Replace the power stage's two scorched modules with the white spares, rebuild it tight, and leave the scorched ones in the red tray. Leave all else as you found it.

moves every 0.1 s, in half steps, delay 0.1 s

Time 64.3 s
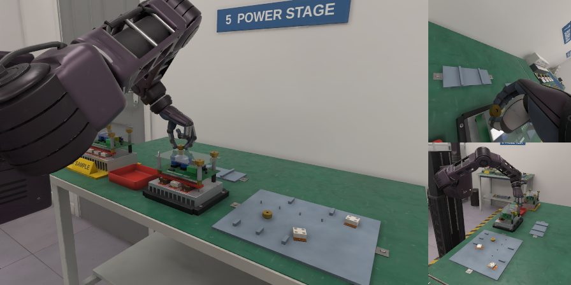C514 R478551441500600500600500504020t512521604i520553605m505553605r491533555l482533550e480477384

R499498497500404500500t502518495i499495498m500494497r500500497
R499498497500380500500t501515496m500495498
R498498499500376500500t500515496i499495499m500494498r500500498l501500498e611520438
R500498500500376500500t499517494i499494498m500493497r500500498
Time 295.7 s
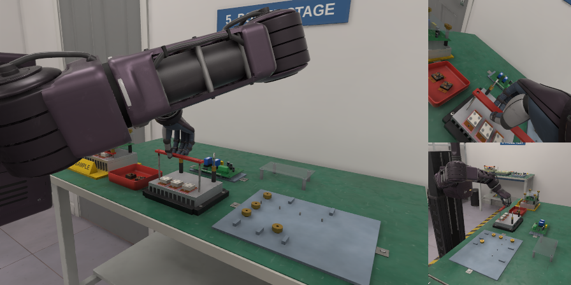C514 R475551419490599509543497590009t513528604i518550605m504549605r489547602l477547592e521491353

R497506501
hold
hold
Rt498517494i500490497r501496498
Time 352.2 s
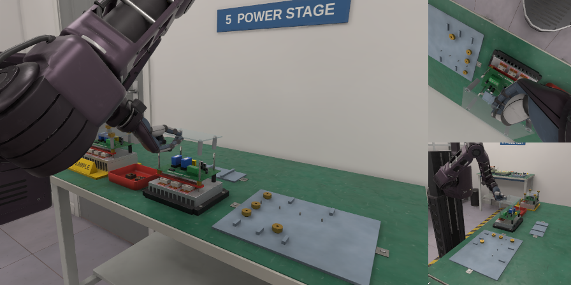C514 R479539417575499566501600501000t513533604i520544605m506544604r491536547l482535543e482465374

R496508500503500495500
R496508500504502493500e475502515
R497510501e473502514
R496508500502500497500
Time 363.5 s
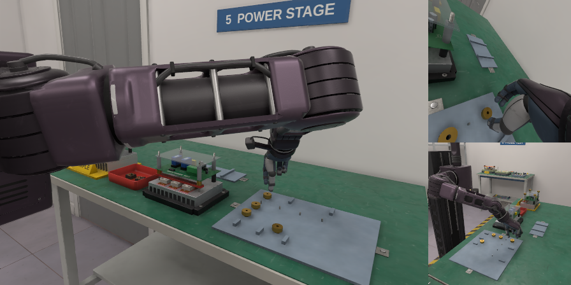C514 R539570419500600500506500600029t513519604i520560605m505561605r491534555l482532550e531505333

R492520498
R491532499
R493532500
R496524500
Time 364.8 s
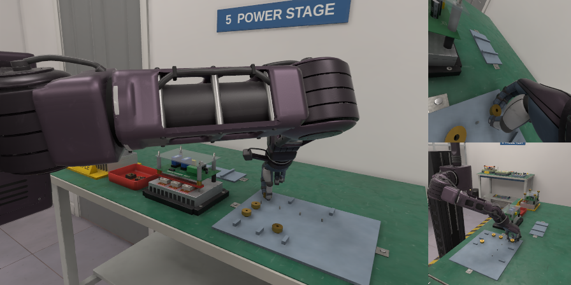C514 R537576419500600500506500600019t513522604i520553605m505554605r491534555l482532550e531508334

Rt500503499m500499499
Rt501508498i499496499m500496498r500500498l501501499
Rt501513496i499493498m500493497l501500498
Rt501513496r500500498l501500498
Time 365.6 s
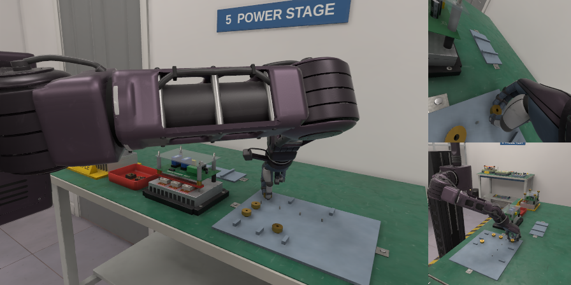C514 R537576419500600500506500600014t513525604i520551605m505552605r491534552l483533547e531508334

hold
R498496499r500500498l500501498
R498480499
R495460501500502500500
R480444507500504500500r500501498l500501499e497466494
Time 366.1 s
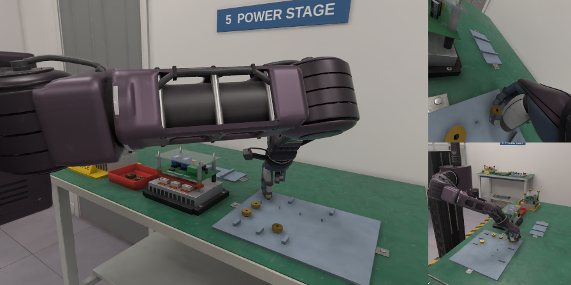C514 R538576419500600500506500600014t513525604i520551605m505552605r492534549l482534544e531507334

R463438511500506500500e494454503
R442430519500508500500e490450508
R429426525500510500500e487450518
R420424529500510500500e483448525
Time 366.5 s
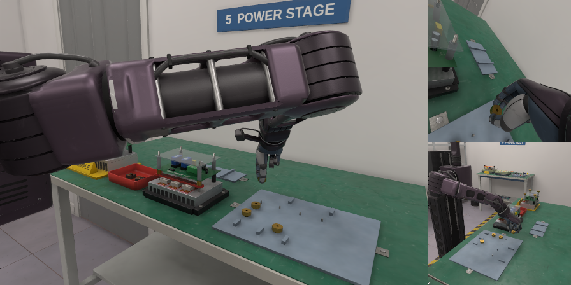C514 R532564421500600500510500600014t513525604i520551605m505552605r492535548l482535543e530499334

R420424529500510500500
R421430528500510500500
R426438526500510500500
R430454524500510500500
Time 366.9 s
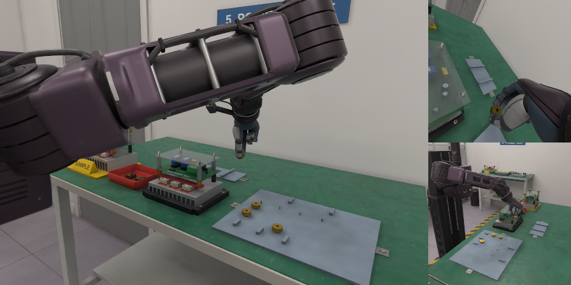C514 R519551426500600500516500599014t513525604i520551605m505552605r492535547l482535543e526490339

R430470524500510500500e473466538
R421484528500508500500e469470549
R411494533500510500500e463474559
R405498535500510500500e460482564
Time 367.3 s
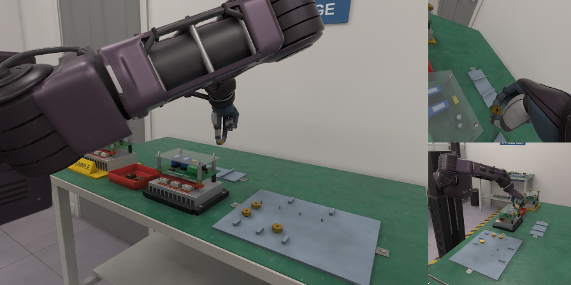C514 R505543431500600500523500597014t513525604i520551605m505552605r492535547l482535543e521483347

R408502534500510500500e455486564
R418508528500508500500e459492557
R430514524502506501500t500513496i499493497m500493498r500501499l500501500e462496552
R445514519502504501500
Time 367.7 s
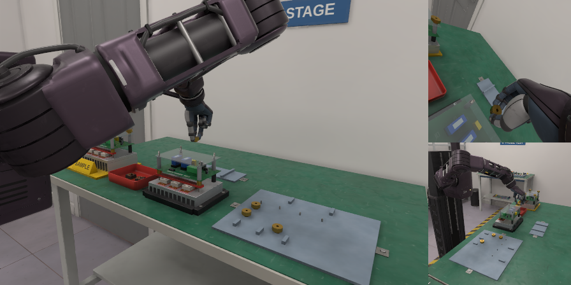C514 R486544438500600500530500596014t513525604i520551605m505552605r492535547l482535543e513480360

R459514515
R477508507500502500500
R490502501
hold
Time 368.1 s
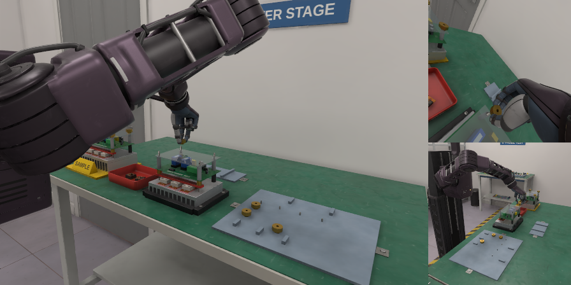C514 R477546441500600500532500595014t512525604i520551605m505553605r492536547l482535543e508480366

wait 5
R498500499
hold
hold
R497500501
R495502501
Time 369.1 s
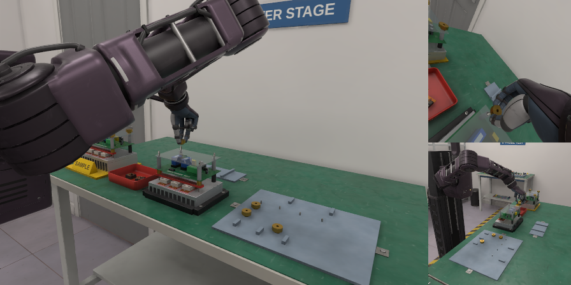C514 R478546441500600500532500595014t512525604i520551605m505553605r492536547l482535543e508480366

R495504501
R496504500
R498504499
R498504499
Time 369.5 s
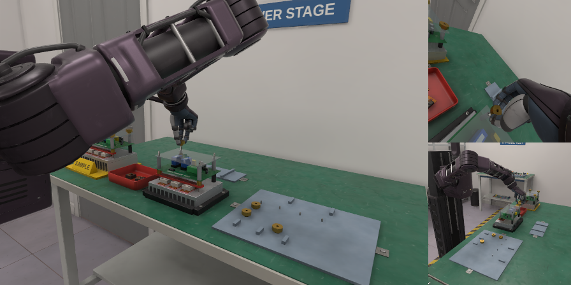C514 R477547441500600500532500595014t512525604i520551605m505553605r492536547l482535543e508480367

Rt502513496i499494498
R497504501
R496506500
R497508498
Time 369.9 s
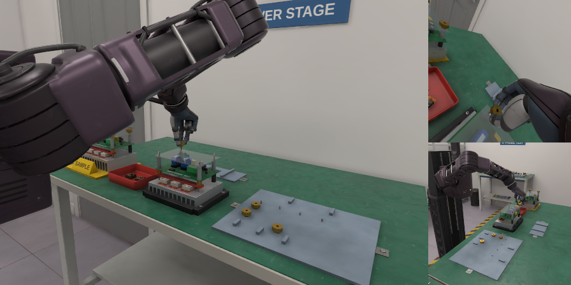C514 R477548441500600500532500595014t512525604i520551605m505552605r492536547l482535543e508481367

R498508499
hold
R497502501
hold
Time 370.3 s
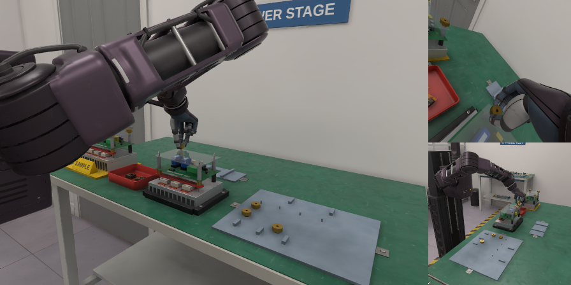C514 R477550441500600500532500595014t513525604i520551605m505552605r492536547l482535543e508482367

hold
R500498500
R501500498500508500500
R501500498498546499500
R501500498498588499500e443484545
R498500499498616499500e412472559
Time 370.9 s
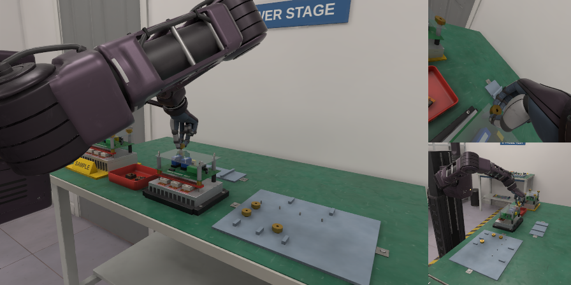C514 R477550441499600500541500591014t513525604i520551605m505552605r492536547l482535543e507482369

R498500499501622498500e387464561
R501500498501624498500e391482559
R499500497501614498500e392492552
R498500499500574500500e425498532
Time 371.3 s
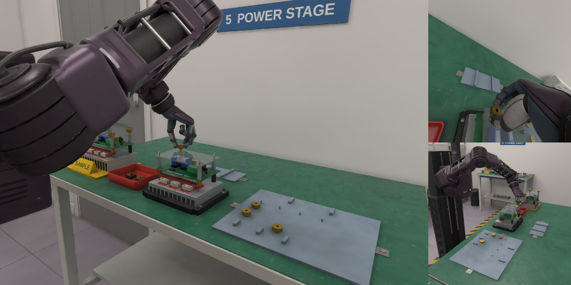C514 R478550441500600500594500534014t513525604i520551605m505552605r492536547l482535543e488477380

R498498499500532500500
R499500497500506500500
hold
hold
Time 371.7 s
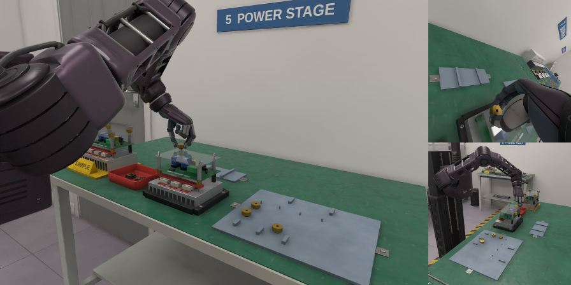C514 R478550441500600500600500501014t512525604i520551604m505552605r492536547l482535543e478476384

R499500497500502500500t501507498i499497499m500496498
R498500499500496500500t500499500i500499500m500499500
R498500499500458500500t500498500i500502500m500502500e541500485
R498500499500414500500t500503500i500501501m500499500r500498509l501497507
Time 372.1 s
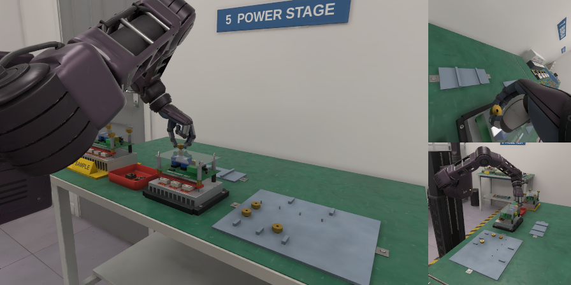C514 R478550441500600500600500503016t512523604i520551605m505552605r492536547l482535543e478476384

R499498497500388500500t501512498i499496499m500494498r500498507l501498506
R499498497500388500500t502519494i498491497m500490496r500500503l500499502
R498498499500422500500t501521493i498490497m500491496r500500498l500500498
R497498501502470501500i498489497m500491496l501500498
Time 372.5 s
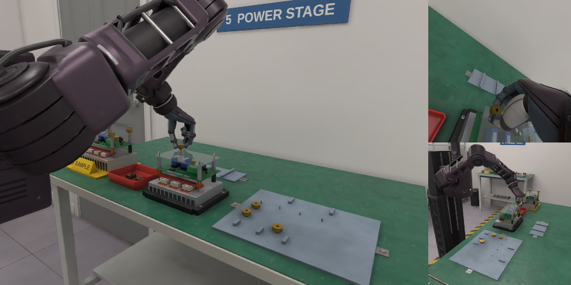C514 R478550441500600500575500566014t514525604i520552605m505551605r492534553l482533547e492474376

R497498501500534500500r500500498l501501498
R497498501500584500500t498516495i499491497m499493497r500500498
R497498501500614500500t498511497i500495498m499496499r500500498l500500498
R498498499500612500500t500508498i500497499m500497499l500500499e409508548
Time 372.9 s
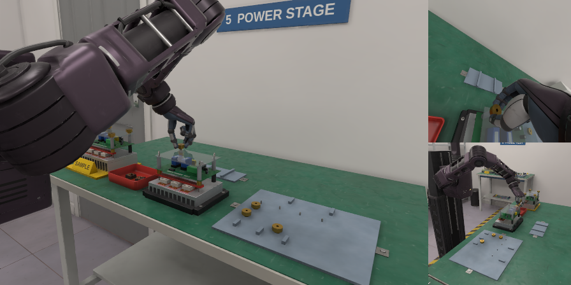C514 R478550441500600500590500543014t511525604i520551605m505551605r492534550l482534545e491476378

R498498499500578500500t502503499i499499500m501498499r500500501e421496532
R498496499501528498500t503499500i499502500m501500499l500500501
R498500499500466500500t503497500i499503500m500502499e533502487
R498500499500422500500t502495500i500505500m500504499e573500467
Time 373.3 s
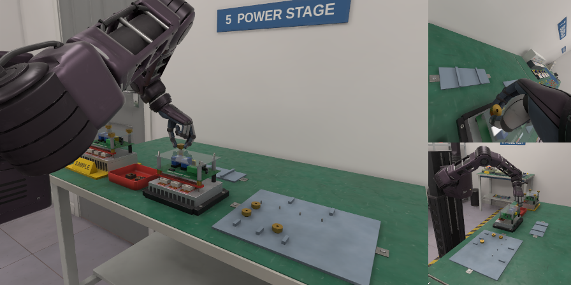C514 R478550441500600500600500503018t511523604i519553605m506553605r492534550l482534545e478476384

R500498500500396500500i500506500m500506500r500500502l500500501
R498498499500390500500t500499500i500504500m499505500r500500504l500500501e587498447
R497498498500388500500i500501500m499502500l500500501e601524443
R497500498500390500500l500500501e604542443
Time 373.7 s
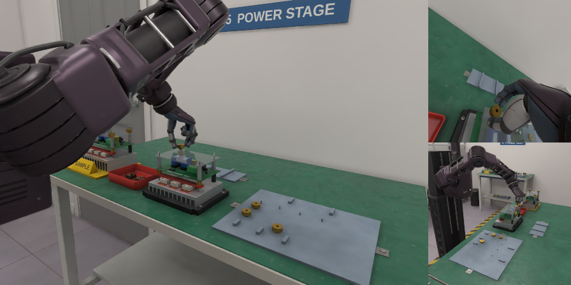C514 R478550441500600499582500558027t513519604i519559605m506558605r492534552l482534546e493476377

R501500498502392501500r500500501l500500501
R498500499502392501500r500500501l500500501
R498500499500396500500l500500501
R498500499500404500500l500500501
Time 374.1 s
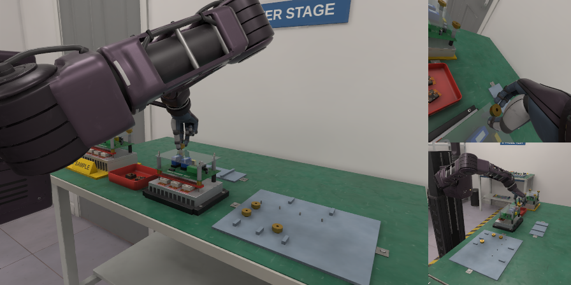C514 R477550441500600500521500598026t513520604i519558606m505559605r492534555l482534547e510483366

R499500502499410502500l500499503
R498498503502410501500e533578492
R499498502500406500500t500505500i500494500m500496500e525602505
R498500499500400500500
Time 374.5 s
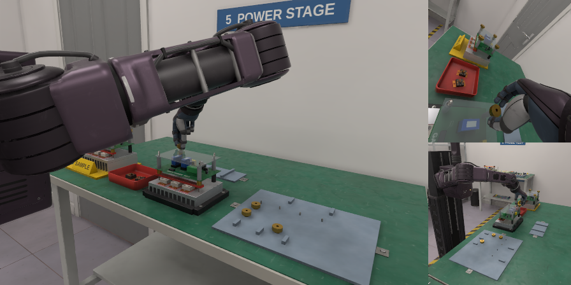C514 R477550441500600500453500588026t513520604i519558606m505559605r492534555l482533550e517493362

R498500499500404500500t500505500i500495500m500496501
R496500500502436501500t500504500i500499499m500496500
R497500498501482498500t500505498i500495498m500498499l501500499
R497500498501542498500t501513496i499492498m500496498r500500498l501500498
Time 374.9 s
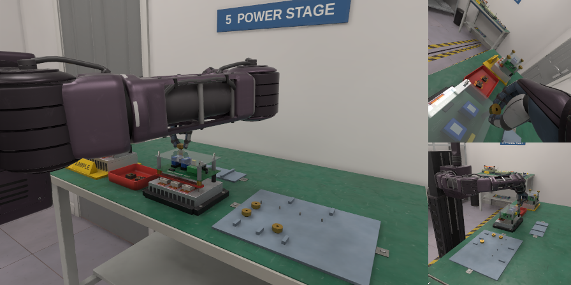C514 R478550441499600500415499553017t513524605i520554605m505553605r492534555l482533550e517508367

R498500499499584497500t502520493i499489497m500493497
R497498498500602500500r500500498l501500498e510430467
R496498500500600500500i498487496m500492497r500500498l501500498
R496498500502600501500t504518493r500500498
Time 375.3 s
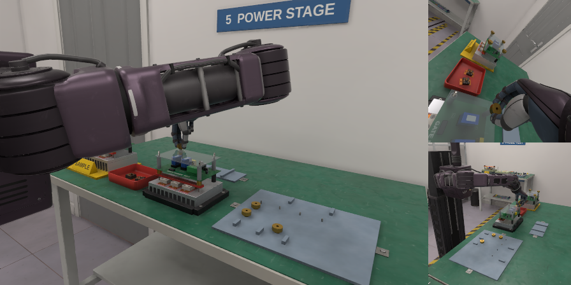C514 R478550441500600499453501588013t511527604i521553605m505552604r492534553l483533548e519500362

R496498500502600501500r499500498l500500498
R497498501500604500500t505517494i498489496m499494497r499500498l500500498
R497498501500608500500t505516495i498490497r500500498l500500498
R496498502500610500500t505515495m499495498r500500498l500500498e437466556
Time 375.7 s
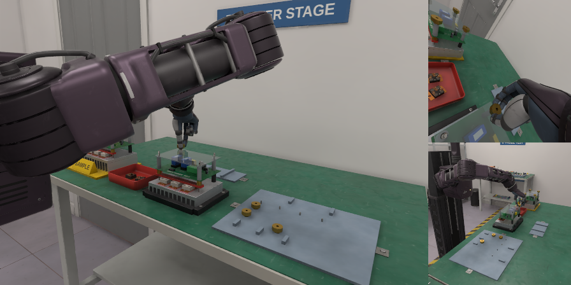C514 R478550441500600500510500600013t511527604i521552605m505552604r492534551l483533546e514490364

R496500502501612498500t505515495i498491497r500501498e412448562
R497500501499612497500t505514496m500497499l500501499e389434562
R497498501499612497500t505514496i498492498r500501499e385448557
R499498502500612500500r500501499e397478553
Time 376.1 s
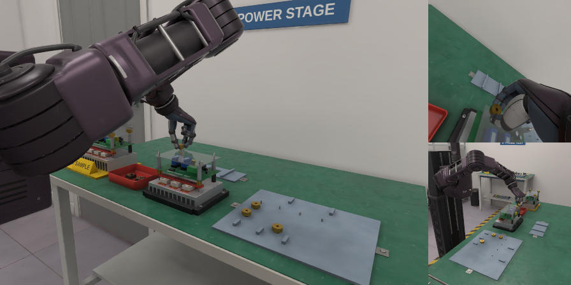C514 R478550441500600500580500560014t512525604i520552605m505551604r492535548l482533544e499480375

R499500502500608500500t505514496l500501499e394490549
R497500501498578499500t506513496i499493497m500498499e415492533
R497498501498538499500t506512497i499494498m500499500r500501499
Ri499494498l500501500
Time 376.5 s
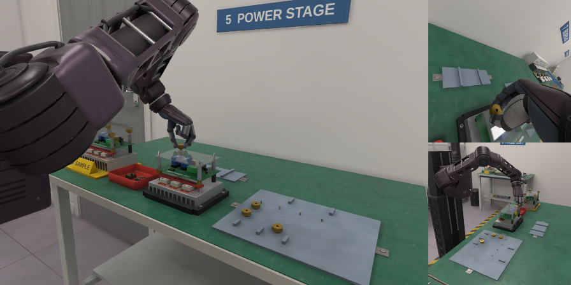C514 R477550441501600500600499503014t512525604i520552606m505552604r492535548l482534543e480476384

Rt505514496i499492498m500497499
hold
R500500500500500500500m500498499
hold
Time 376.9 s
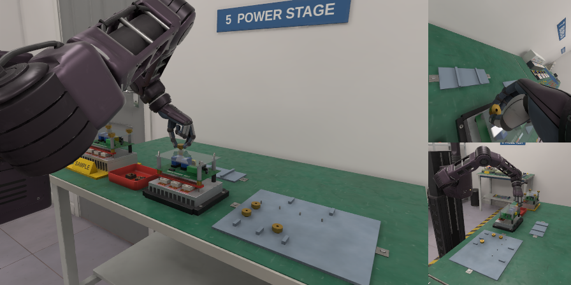C514 R478550441501600500600499501014t512525605i520552606m505551604r492536547l482535543e478476384

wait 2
R497500501499502502500t504510497i499495498m500499499
R497500501499496502500t501503500i500499500m500499500
R497500501497458501500t500499500i500501500m500501500e541502485
R497500501497412501500t500497500i500503500m500503500
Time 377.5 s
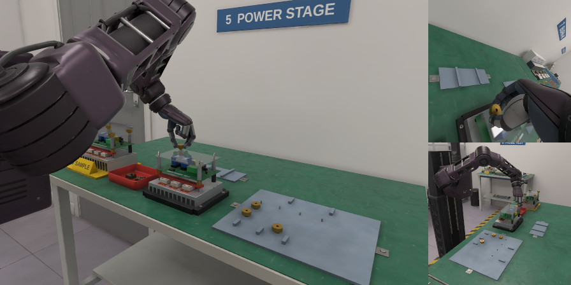C514 R478550441501600501600499504016t512524605i521552606m505551604r492536547l482535543e478476384

R497500501499384502500t500495500i500506500m500506500
R497500498499378502500i500506500m500507501r500500503l500500502e607514440
R495498497499378502500m500504501r500499503l500498504e621546437
R498500499500378500500t500500499i499501499m501501500r500498506l501498505
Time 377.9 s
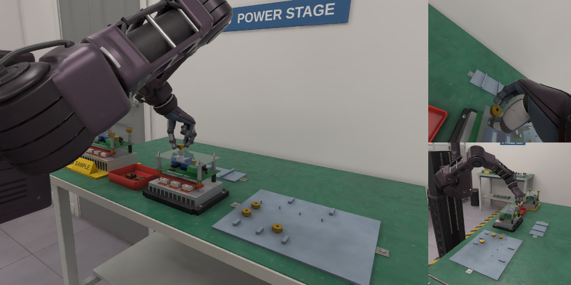C514 R477550441500600499577500564025t512520605i521558606m505557605r492536548l482535543e494476376

R500498500502382501500t500501500r500499503l500499503
R498500499502388501500r500500503
R498500499500396500500r500500502l500500501
R499500502500402500500
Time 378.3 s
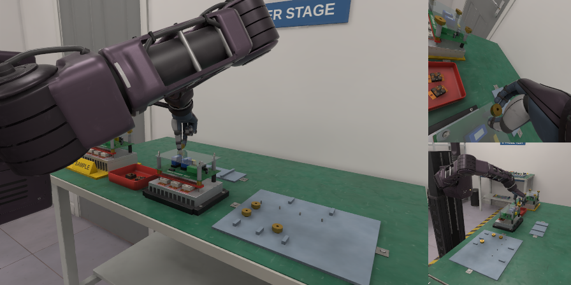C514 R477550440501600500499500600026t512520605i520559605m506558605r492535553l482534548e512484364

R500498504501408503500l500500501e535582493
R498498503499402502500r500500501e527618509
R500500500500396500500t500504499i500499500m500499500r500499501l501499501
R498502499500388500500t500506499i500496500m500496500
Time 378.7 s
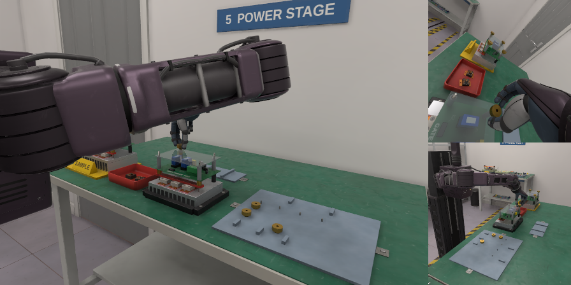C514 R477550441500600499439501579026t512520605i520559605m506558605r492534555l482533549e519499362

R496500500502384501500t500506500
R494498499502408501500i500496500m500496500
R497498498503452499500t500498500i500496500m500501500
R498500499502516497500t500506498i500499499m500499499e511488490
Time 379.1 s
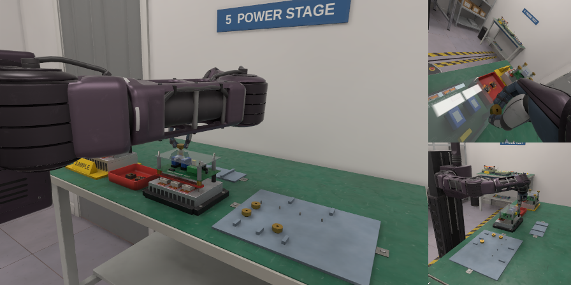C514 R477550441499600500403499524018t513524605i520554605m506554605r492533555l482532550e512511372

R500500500500574496500t501514496i499496499m499495498r500500498l500501498
R500498500499608497500t501517494i499495498m499493497l500500498
R498498499500612500500t501513496m500494498r500500497e534442443
R497498501502608501500t501514495i499493497m500492497l501500498
